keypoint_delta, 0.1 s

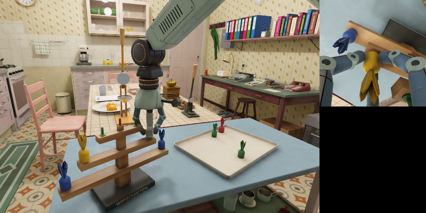R -30 255 561, 1 100 5, -82 4 -58, 24, tips 0 -21 146, 17 10 146, -17 10 147. Base. Camera 1177, 0 29 96, 100 -2 0

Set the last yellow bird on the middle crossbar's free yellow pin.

R500500500516499511484500489t500491501i509506501m491505500
